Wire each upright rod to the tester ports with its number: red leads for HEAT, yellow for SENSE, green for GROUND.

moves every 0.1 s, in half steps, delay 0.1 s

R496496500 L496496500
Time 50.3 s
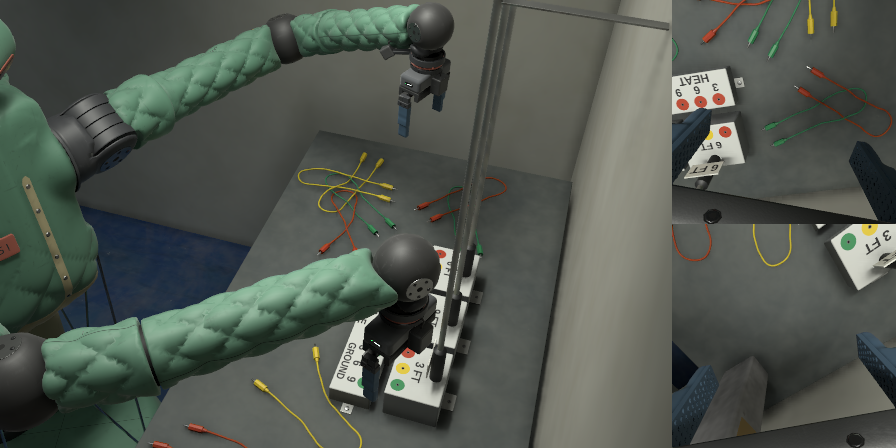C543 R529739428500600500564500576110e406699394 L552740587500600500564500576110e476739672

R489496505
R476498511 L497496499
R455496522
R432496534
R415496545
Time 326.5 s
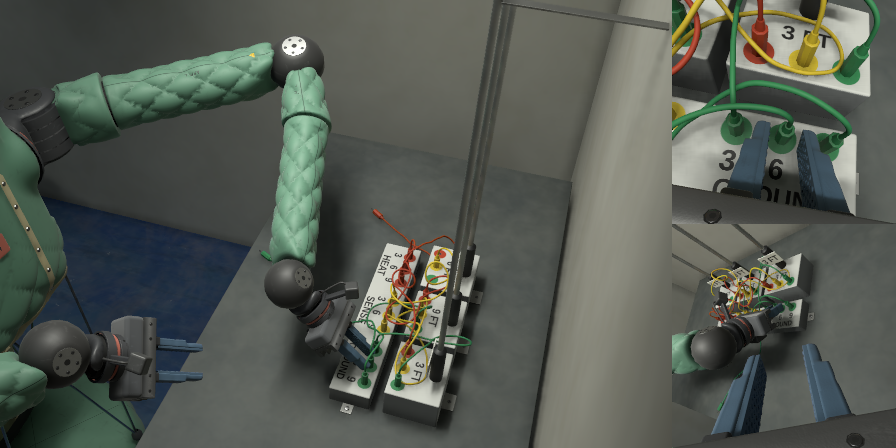C543 R456738430575556537505550414030e317705331 L522798479567571478468500405023e485717611

L458450515501500502500
L446434520505500504500e490460511
L440424522510502508500e487442509
L440416522513504513500e483438504
L444412524518504517507e482436505
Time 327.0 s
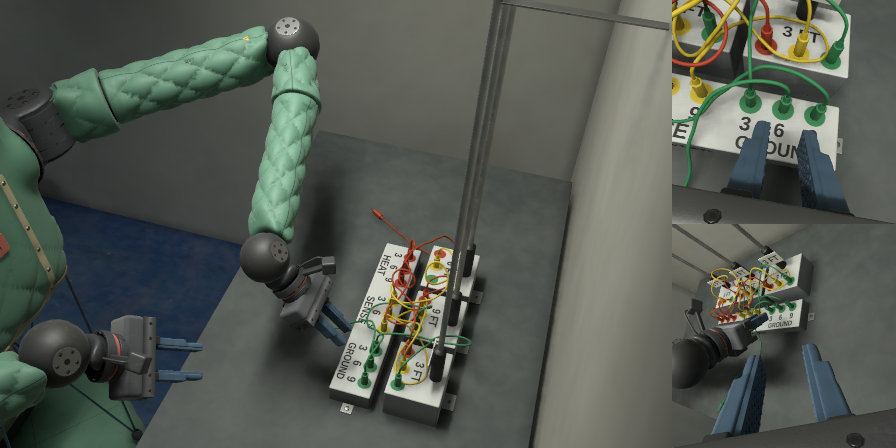C543 R456737430575556537505550414030e317706331 L509782483564575481467504406023e481704615

L447406529520506520500e478436507
L457412540521506522500e476444518
L461410551521506522500e473450529
L465418560520508523500e472460534
L469422570521508525500
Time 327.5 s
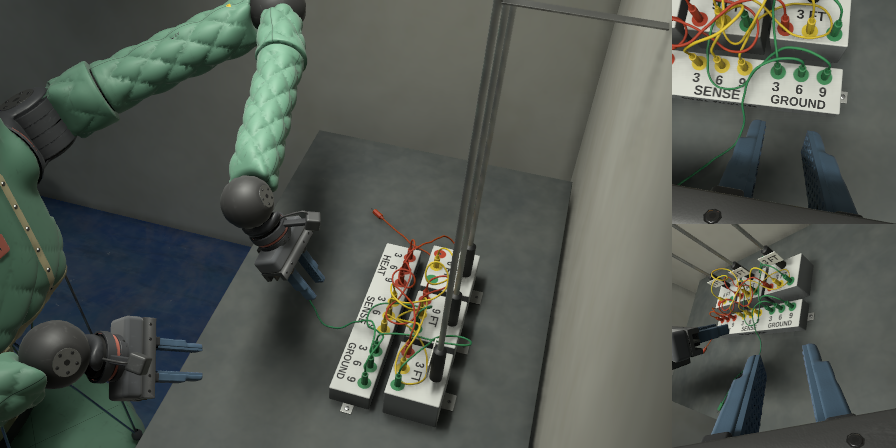C543 R456737430575556537505550414030e317705331 L497758493548587493460514409030e473688624

L470438576521508525500
L471462578518508524500
L469488582519508526500
L470518586519508526500e485518543
L469538589518508524500e486526545
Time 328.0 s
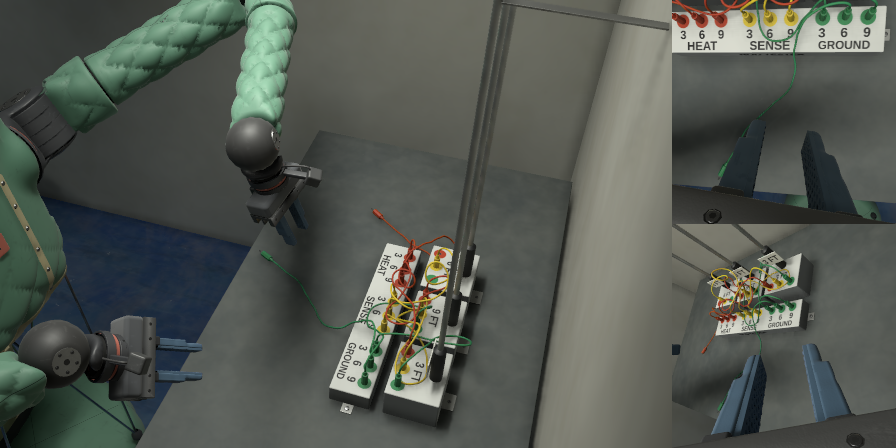C543 R456737430575556537505550414030e317705331 L488748514527596506449520416030e466688638

L466548588516508525500e488536548
L466554591517508527500e489542550
L465556589515508526500e486544549
L465556586515508526500e485544547
L467558585515510526500e485544543
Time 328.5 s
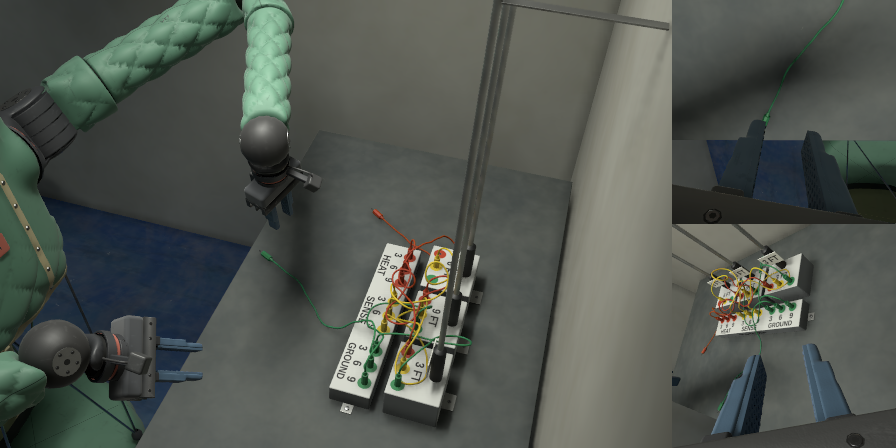C543 R456737430575556537505550414030e317706331 L480763538504598519438518424030e460698653

L470560576513510527500e489544535
L476564563513508527500e498542523
L483572547513508527500e511540502
L490578525511508528500e524538485
L494578513510508527500e531534471
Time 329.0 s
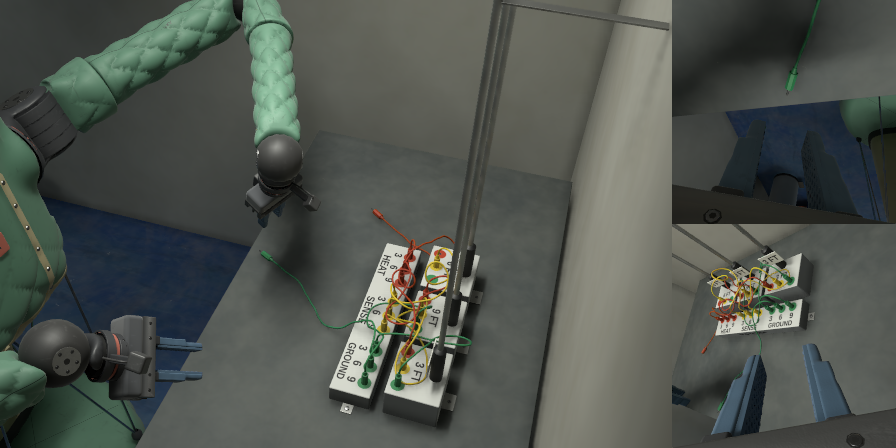C543 R456737430575556537505550413030e317705331 L473782554482593531428509431030e460709658

L496566505507506522500
L498550501505504516500
L498532501504504509500
L498518501502502506500
hold
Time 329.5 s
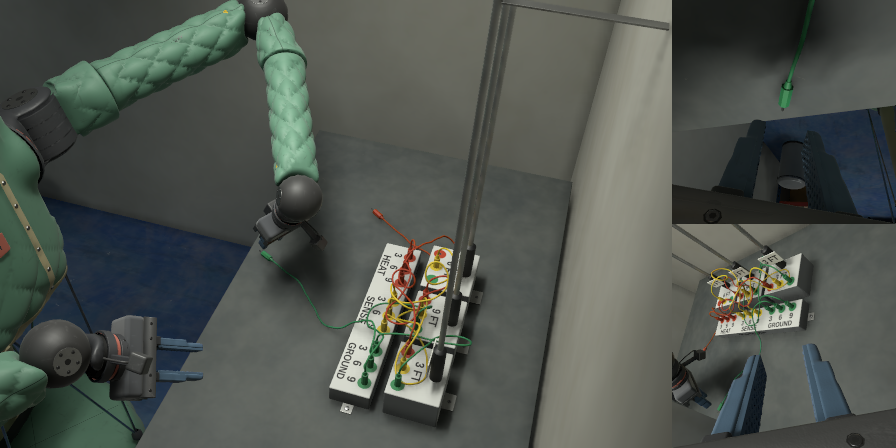C543 R456738430575556537505550413030e317706331 L473796555468587538424501435030e465715653

hold
hold
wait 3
L497498499
hold
hold
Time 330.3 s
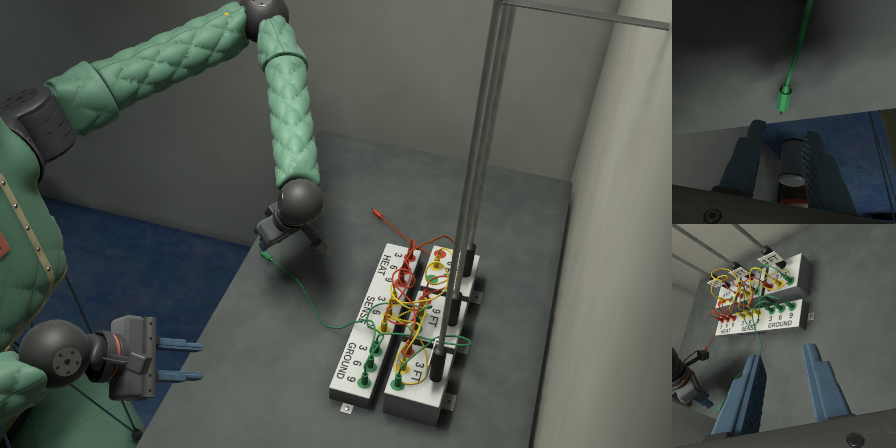C543 R456738430575556537505550413030e317706331 L473797555468587538424500435030e465715653

hold
L498504504504498502500
L497510507506498506500
L497522509511496510500
L494530513517494515500
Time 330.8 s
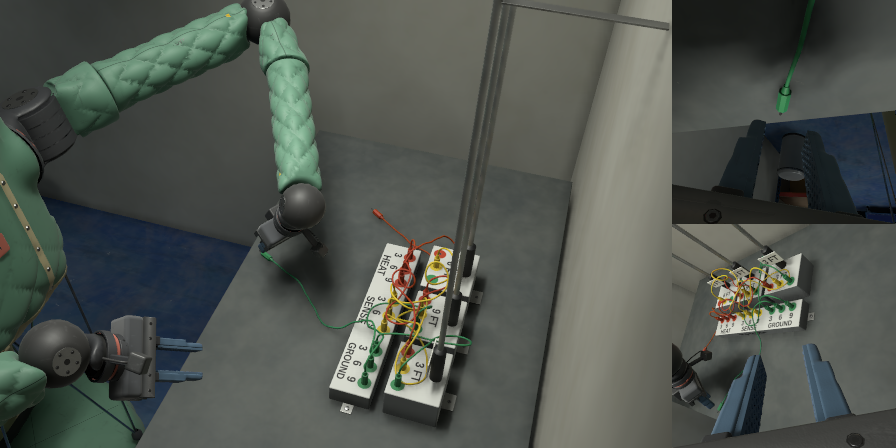C543 R456737430575556537505550413030e317706331 L472800556463583541425500434030e467716651

L491536515518492517500e526516462
L491538513517492515500
L492532510513496513500
L495524508508498509500
L496514505
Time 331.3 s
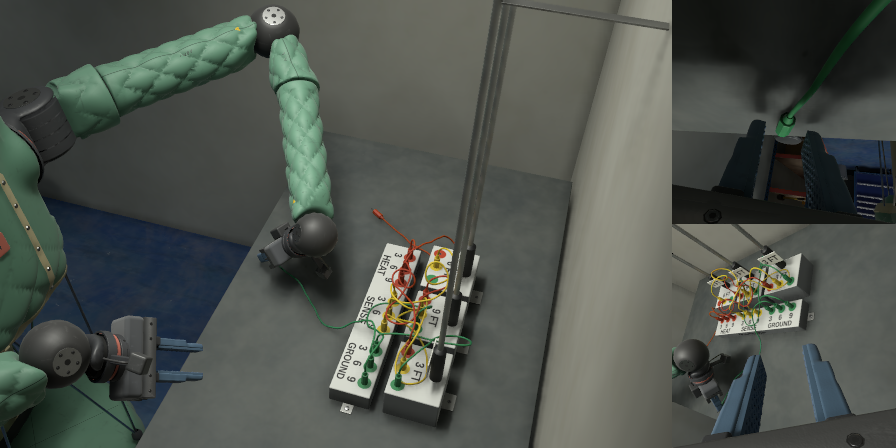C543 R456738430575556537505550413030e317705331 L471809559450571550429500430030e471720645

L498508504
hold
hold
L500498500500500500470
hold
hold
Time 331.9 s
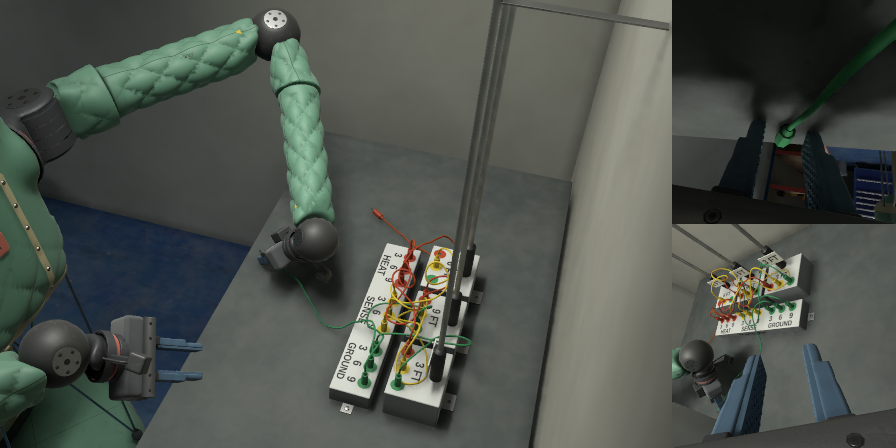C543 R456738430575556537505550413030e317705331 L471811559450571550429500430030e472721644

hold
hold
hold
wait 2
L498486501
L498474501501500497500
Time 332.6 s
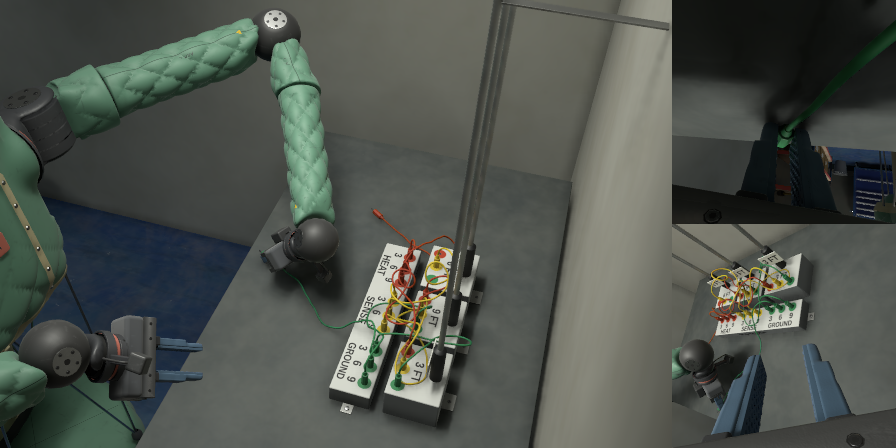C543 R456738430575556537505550413030e317705331 L471810559450571550429500430011e472721644

L498456501499498491500
L499440503495498484500
L509436499491498475500e479464523
L522440493489496469500e480460520
L539450487488496467500
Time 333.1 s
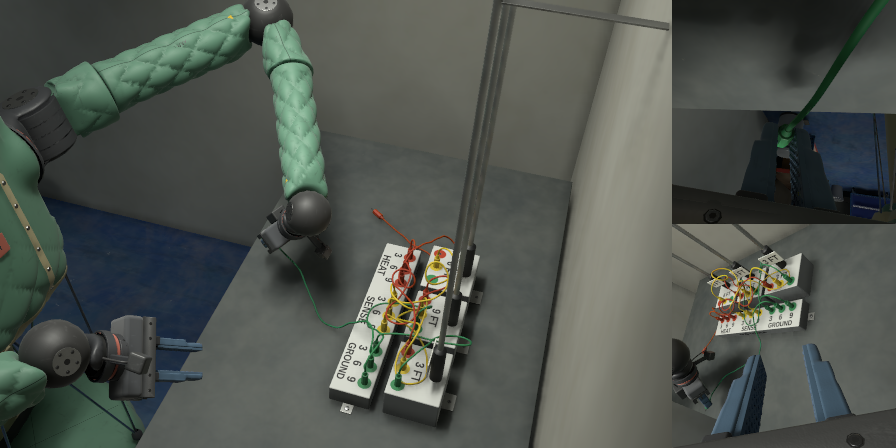C543 R456737430575556537505550413030e317706331 L473795558463581545431509428011e466712651

L555456482486496464500
L561462480486494464500
L563462479485494465500
L563462479482494464500
L563462479482494464500e492484505
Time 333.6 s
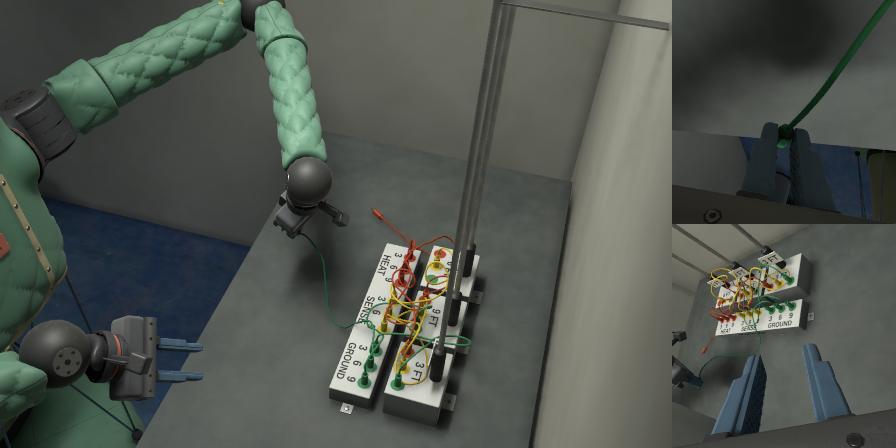C543 R456738430575556537505550414030e317706331 L490785552491595531440520422011e462708655

L563464479483494466500
L563464479481494467500
L564464481480494465500
L564464481478492466500
L563470479478492469500e496498505
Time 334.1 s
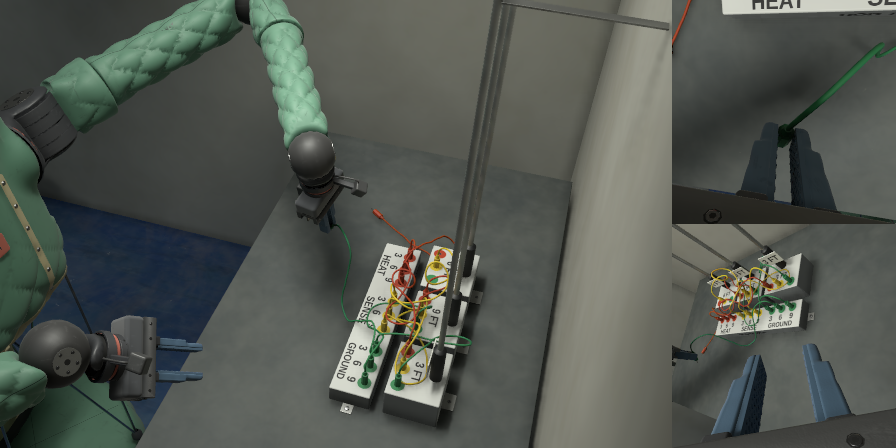C543 R456738430575556537505550413030e317706331 L508775546520597514452522415011e459706658

L564476478478494469500
L566484477478494469500
L570492476475494468500
L570496476475496468500
L570496476473496470500e506522501
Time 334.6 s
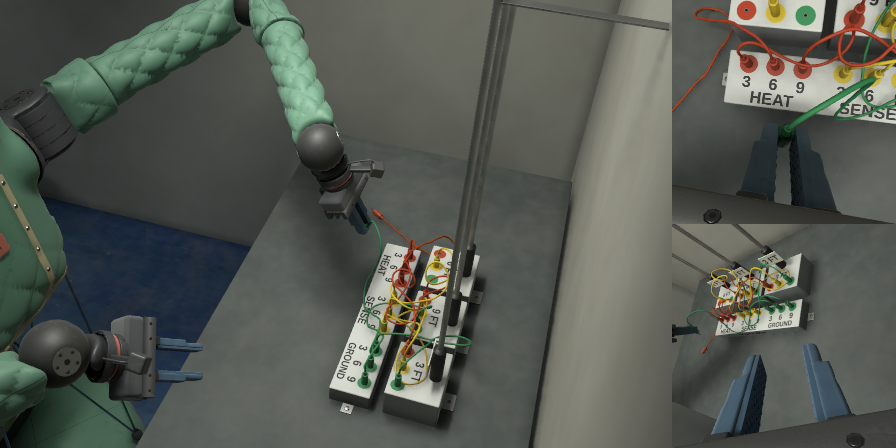C543 R456738430575556537505550413030e317706331 L527772539547588495463515408011e459709660

L566500477472496471500e506522498
L563508479473496472500
L553522483478496476500
L542530485481498481500
L528528492488498489500
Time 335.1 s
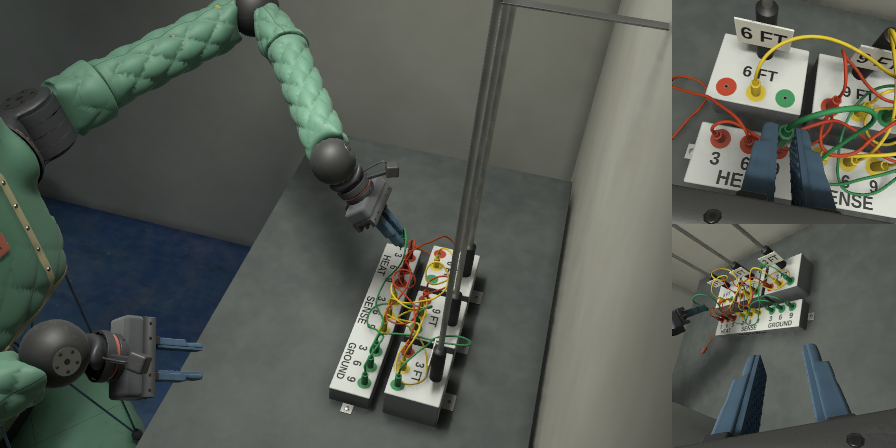C543 R456738430575556537505550413030e317706331 L543776533565573479468502405011e460717661

L515520497
L504508500499500498500
hold
hold
L511496495
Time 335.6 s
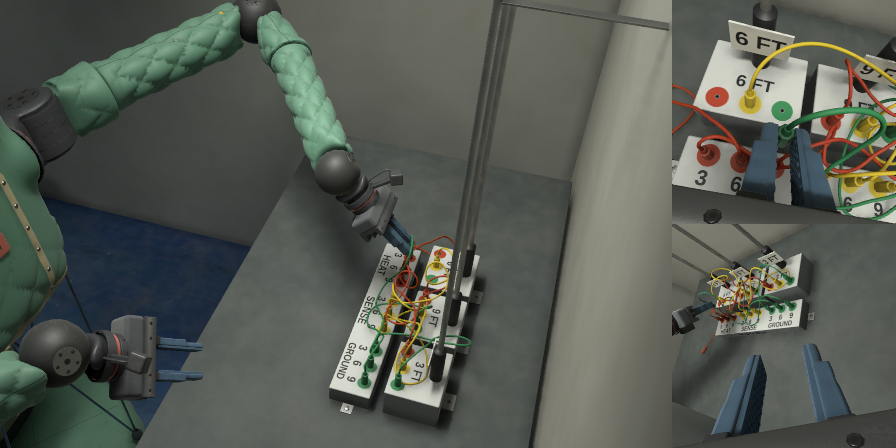C543 R456737430575556537505550413030e317706331 L545779533567571478469500405011e461719660

L525496491e518498476
L535496487e520494473
L538498485499500498500e523496466
L537510488
L530522491
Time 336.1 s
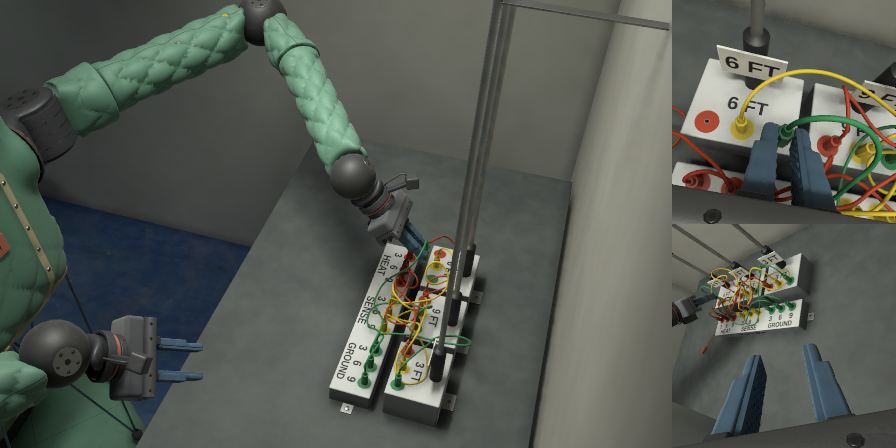C543 R456738430575556537505550413030e317706331 L555780529567570478469500405011e465718655

L516532495
L504536500499500498500
L500526500
L498516501
L498508501
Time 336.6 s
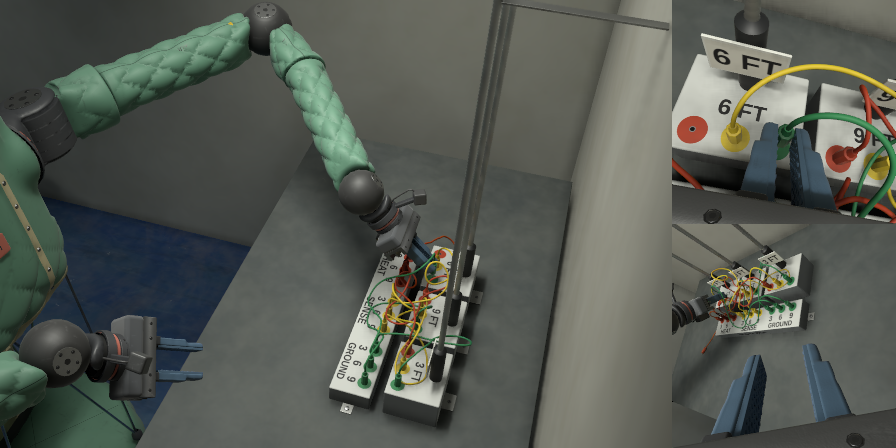C543 R456737430575556537505550413030e317706331 L557788528568570477469500405011e467723653

L498508501e509502487
L498510501
L498510501
L498516501501500502500
L498522501
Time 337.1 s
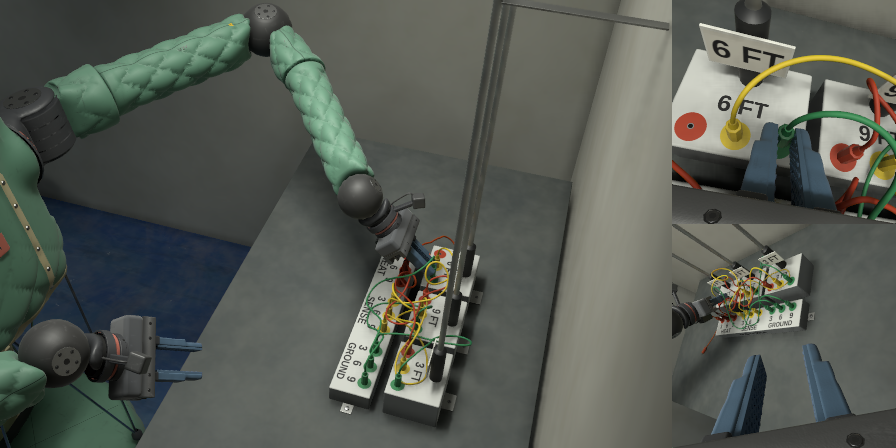C543 R456737430575556537505550413030e317706331 L557791529568570478469500405011e467723652

L500518500500500504500
L500516500500500504500
L500520500502500506500
L500528500
hold
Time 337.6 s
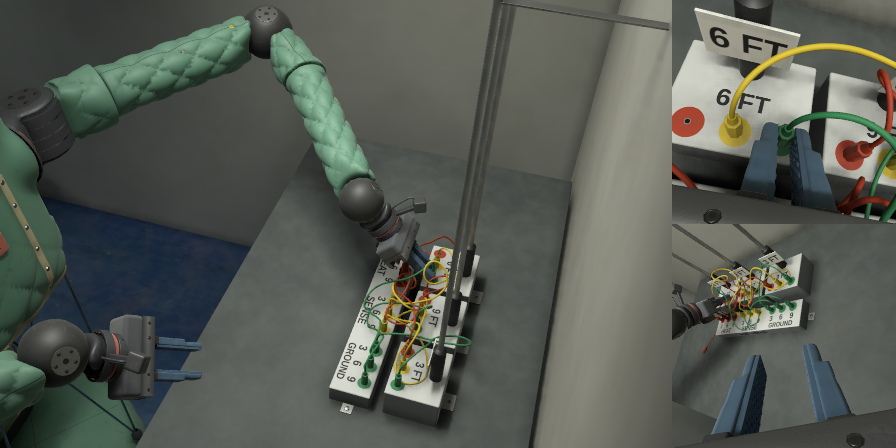C543 R456737430575555537505550413030e317705331 L557792529568570478469500405011e468724652

hold
L500528500503502508500
L500526500
L500516500500500504500
L497506499499500503500e507498488
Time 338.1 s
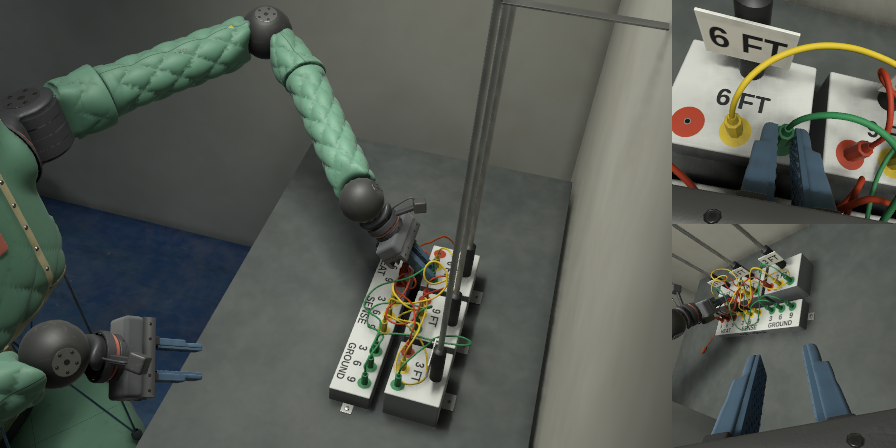C543 R456738430575556537505550414030e318705331 L557793529567571478469500405011e468724652

L497498499500500500500e505494492
L497494499
hold
hold
hold
